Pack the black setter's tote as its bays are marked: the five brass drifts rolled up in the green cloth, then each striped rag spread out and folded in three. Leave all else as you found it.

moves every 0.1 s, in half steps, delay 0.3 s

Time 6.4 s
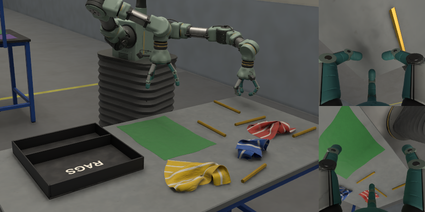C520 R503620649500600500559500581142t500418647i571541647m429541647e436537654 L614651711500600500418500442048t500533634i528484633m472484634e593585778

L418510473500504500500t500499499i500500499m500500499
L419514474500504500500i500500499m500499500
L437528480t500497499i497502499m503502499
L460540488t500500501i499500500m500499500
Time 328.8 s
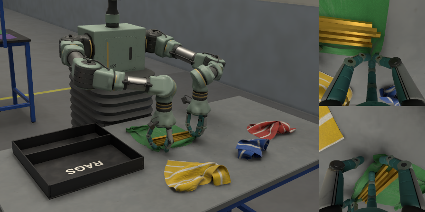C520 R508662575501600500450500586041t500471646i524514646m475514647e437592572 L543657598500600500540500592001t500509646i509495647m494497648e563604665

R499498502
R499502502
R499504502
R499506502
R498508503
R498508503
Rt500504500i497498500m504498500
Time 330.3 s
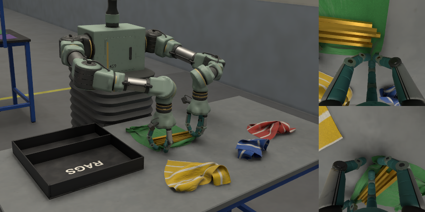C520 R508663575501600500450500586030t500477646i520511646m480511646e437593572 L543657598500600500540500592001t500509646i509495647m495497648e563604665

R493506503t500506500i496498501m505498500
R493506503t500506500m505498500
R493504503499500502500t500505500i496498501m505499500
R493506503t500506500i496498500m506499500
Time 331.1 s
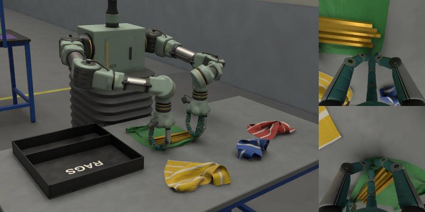C520 R507663576501600500449501586011t500490647i512507647m485507647e437593571 L543657598500600500540500592001t500509646i509495647m495497648e563604665

Rt500507499i499500499
R496504502t500512493i487492492m515494493
Rt500521486i476485482m526486484
Rt500526480i468480473m533482475
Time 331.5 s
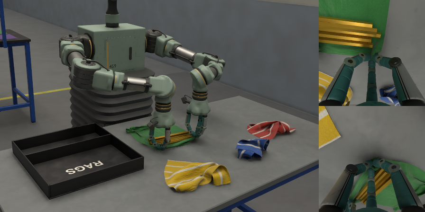C520 R507663576501600500449501586006t500494648i509506647m484507647e437593571 L543657598500600500540500592001t500509646i509495647m495497648e563604665

Rm530484477
hold
hold
hold
hold
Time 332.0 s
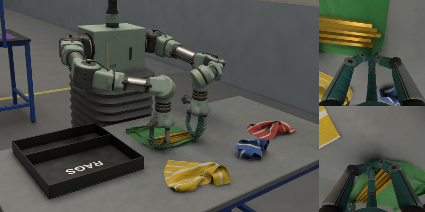C520 R507663576501600500449501586001t500496647i507507646m489505645e437593571 L543657598500600500540500592001t500509646i509495647m495497648e563604665

hold
R496500502
R496496502
R496490502
R496486499i470480474
R496482499
R497480501
R497480501
R498480499
R498480499
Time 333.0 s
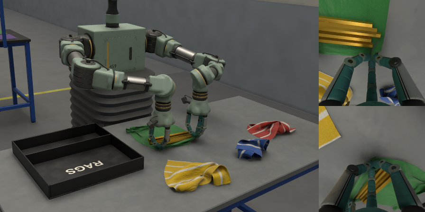C520 R507662576500600500449500586001t500496647i507507646m489505645e437592571 L543657598500600500540500592001t500509646i509495647m495497648e563604665

R498480499
R497482501
R497484501
R497488501
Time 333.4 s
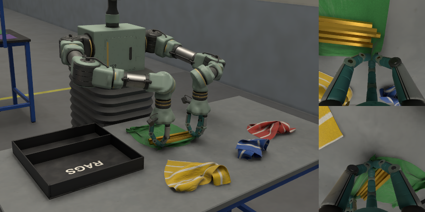C520 R507659576500600500449500586001t500496647i507507646m489505645e436590571 L543657598500600500540500592001t500509646i509495647m495497648e563604665

hold
hold
hold
R497492501 L497494505500502500500
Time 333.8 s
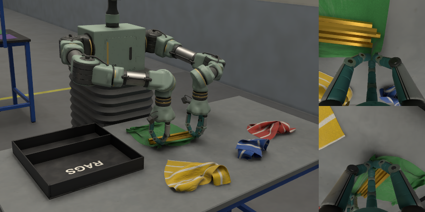C520 R506657576500600500449500586001t500496647i507507646m489505645e436589571 L543657598500600500540500592001t500509646i509495647m495497648e563604665

R496488502 L496490507499506497500
R495482508497500498500 L493482510498510496500
R492478512495498497500 L489478514496514495500
R488478518493496496500 L484478521494514494500
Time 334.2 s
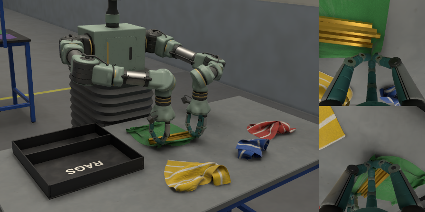C520 R506657576500600500449500586001t500496647i507507646m489505645e436589571 L542657598500600500540500591001t500509646i509495647m495497648e563604665

R483482522492496495500 L481480526493514493500
R481486526490496493500 L479486529491512492500
R480488527490496493500 L478490531491512492500
R480490527490496493500 L478492531491512492500
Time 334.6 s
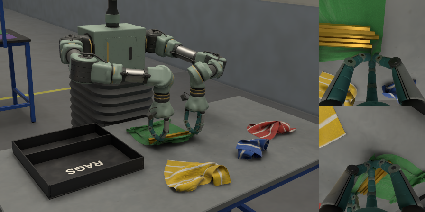C520 R505654578502600496448504585001t500496647i507507646m489505645e434587570 L540654600503600497548501588001t500509646i509495647m494497648e565602667

R481492526492496495500 L477492528492510495500
R483494522 L482494524493508496500
R487496516497498498500 L486494517495506497500
hold
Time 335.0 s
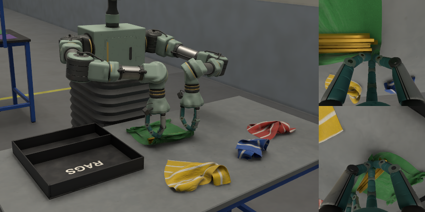C520 R503653582506599491447510584001t500496647i507507646m489505645e432586569 L538653604507599492553503585001t500509646i509495647m494497648e567602670

R494498506498500499500
hold
hold
R499496502
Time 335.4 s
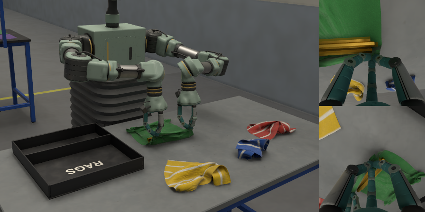C520 R501652584508599489446513583001t500496647i506508646m489505645e430585569 L536653606508599489556505583001t500508646i509495647m494497648e568602672

R499496502
hold
hold
hold
hold
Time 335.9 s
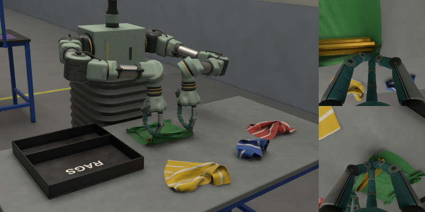C520 R501652584508599489446513583001t500496647i506508646m489505645e430585569 L536652606508599489556505583001t500508646i509495647m494497648e568602672

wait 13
R497498505 L497498505501502498500
R495498508498500499500 L495498508
R489500514497498498500 L490500515499504497500
R485500519 L486500522498506496500
R482502524495496497500 L483502527496508495500
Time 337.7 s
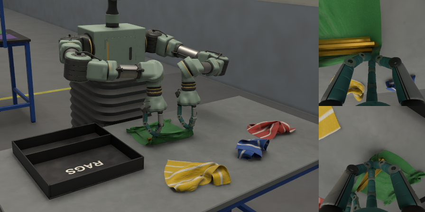C520 R501652584508599489446513583001t500496647i505508646m489505646e430585569 L536653607508599489556504583001t500508646i509495647m494497648e568602672

R480502527495496497500 L479502529496508495500
R479502529495496497500 L479502529496508495500
R479502529495496497500 L479502529496508495500
R479502529495496497500 L479502529496510495500
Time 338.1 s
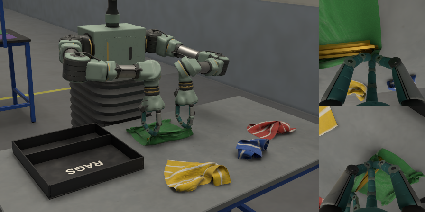C520 R499653587509599487445516582001t500496647i505508646m489505646e429586569 L533653610510599487559504581001t500508646i509495647m494497648e569603673

R480504527495498497500 L479504529496510495500
R480504527495498497500 L479504529498510496500
R480506527495498497500 L480504530498510496500
R480506527 L480506530498508496500
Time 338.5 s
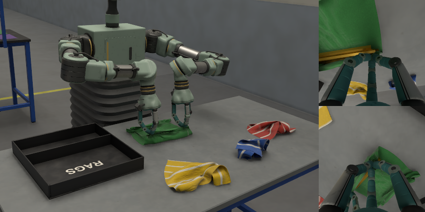C520 R496654591512598484444520580001t500496647i505508646m489505646e427586568 L530654614512598485563505578001t500508646i509495647m494497648e570603675

R480506527497498498500 L480506527498508496500
R480508527497498498500 L480508527498508496500
R480512527 L481512526499508497500
R482514524 L482514524499508497500
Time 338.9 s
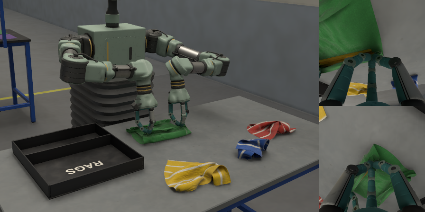C520 R493655595514597482443523579001t500496647i505508646m489505646e427587568 L527655618513597482567504574001t500508646i509495647m494497648e570604676

R484516521 L484514521501508498500
R487514516 L487512516
R491510511 L491508513
R495504508 L495504508
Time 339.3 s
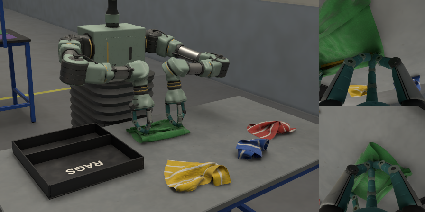C520 R490657599515597481443524579001t500496647i505508646m489505646e427588568 L524657622514597481570504571000t500508646i509495647m494497648e570605677

R497500505
hold
hold
hold
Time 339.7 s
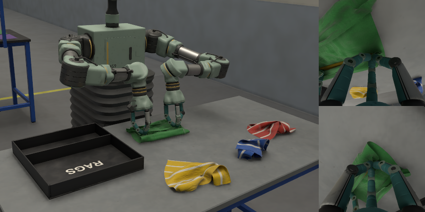C520 R489659601515597481443524579001t500496647i505508646m489505646e427590568 L523659624514597481572503570000t500508646i509495647m495497648e570607677

hold
hold
L499498502
hold
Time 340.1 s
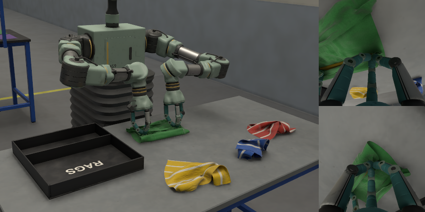C520 R489659601515597481443524579001t500496647i504508646m489505646e427590568 L523659624514597481572503570000t500508646i509495647m495497648e570607677

hold
hold
hold
hold
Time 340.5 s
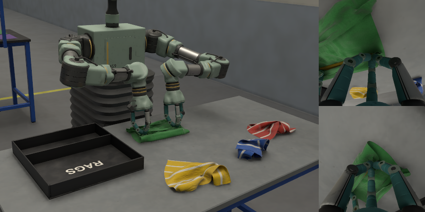C520 R489659601515597481443524579001t500496647i504508646m489505646e427590568 L523659624514597481572503570000t500508646i509495647m495497648e570607677

hold
hold
hold
hold
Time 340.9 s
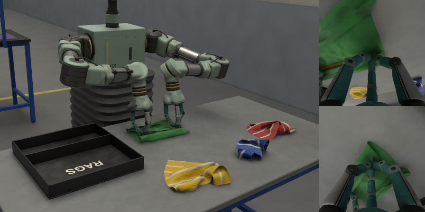C520 R489659601515597481443524579001t500496647i504508646m489505646e427590568 L523659624514597481572503570000t500508646i509495647m495497648e570607677

hold
hold
hold
hold
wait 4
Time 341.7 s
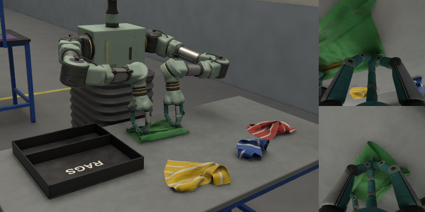C520 R489659601515597481443524579001t500496647i504508646m489505646e427590568 L523659624514597481572503570000t500508646i509495647m495497648e570607677

hold
hold
hold
hold
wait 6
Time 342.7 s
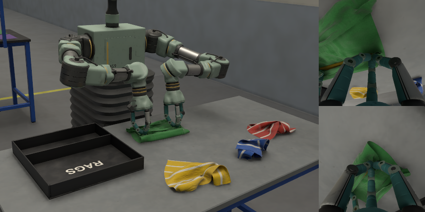C520 R489659601515597481443524579001t500496647i504508646m488505646e427590568 L523659624514597481572503570000t500508646i509495647m495497648e570607677

hold
hold
hold
hold
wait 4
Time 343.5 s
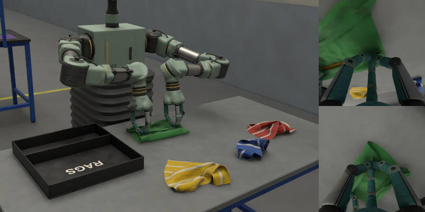C520 R489659601515597481443524579001t500496647i504508646m488505646e427590568 L523659624514597481572503570000t500508646i509495647m495497648e570607677

hold
hold
hold
hold
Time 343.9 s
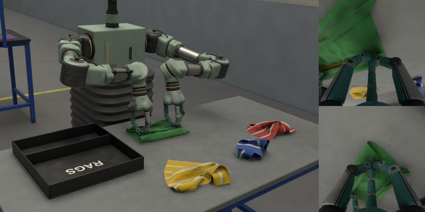C520 R489659601515597481443524579001t500496647i504508646m488505646e427590568 L523659624514597481572503570000t500508646i509495647m495497648e570607677

hold
hold
hold
hold
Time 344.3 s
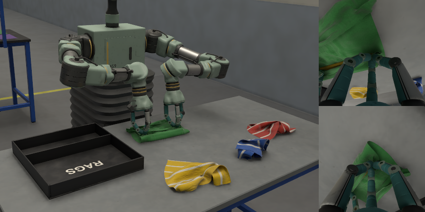C520 R489659601515597481443524579001t500496647i504508646m488505646e427590568 L523659624514597481572503570000t500508646i509495647m495497648e570607677

R498498503 L498498503
R494498506501498503500 L496498507
R492498509 L492498512502500501500
R490496512502498504500 L489498514503502502500
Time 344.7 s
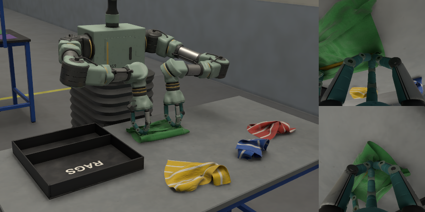C520 R489659601515597481443524579001t500496647i504508646m488505646e427590568 L523659624514597481572503570000t500508646i509495647m495497648e570607677

R487498516504500505500 L486498517505502503500
R486498517506500506500 L486498517507502504500
R486500517507500504500 L486498517507502504500
R487500516507500504500 L487500516507502504500
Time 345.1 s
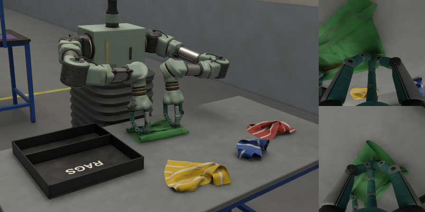C520 R488659602513597482442523578001t500496647i504508646m488505646e427590568 L522659625513597482572503569000t500508646i509495647m495497648e570607677

R489500514507500504500 L489500514505502503500
R491500511 L492500512505502503500
R493500507503500502500 L495498508
hold
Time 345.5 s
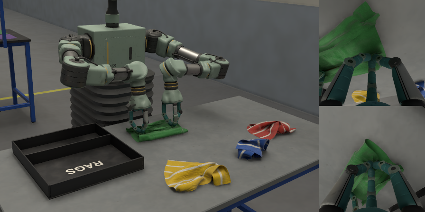C520 R486659604511598485441518579001t500496647i504508646m488505646e427590568 L520659628511598486573502569000t500508646i509495647m495497648e570607677

hold
hold
hold
hold
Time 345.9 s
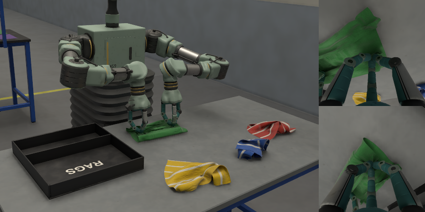C520 R485659605509599487441516579001t500496647i504508646m488505646e427591568 L519659629509599487573502568000t500508646i509495647m495497648e570608677

R498498503
R497498505 L497498505
R495498508 L493498507
R492498512 L491498511
R493498515 L490498512
R492500516 L490498512
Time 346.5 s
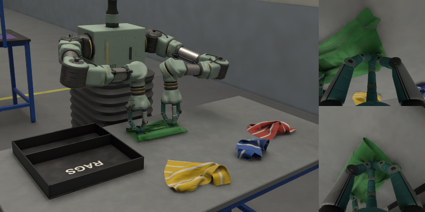C520 R485659606509599487441516579001t500496647i504508646m488505646e427591568 L519659629509599487573502568000t500508646i509495647m495497648e570608677

R492500516 L490498512499500497500
R492500516498500499500 L490498512
R490498515 L490498512
R490498515 L490498512
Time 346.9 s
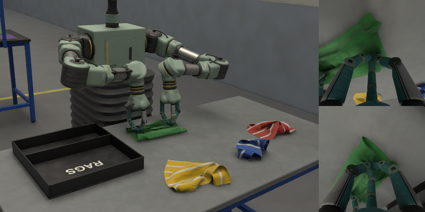C520 R484659607509599487441516579001t500496647i504508646m488505646e427591568 L518659630509599487573502568000t500508646i509495647m495497648e570608677

R490498515 L490498512
R492498516 L488500511
R492498516 L488500511498500499500
R492500516498502499500 L490500512
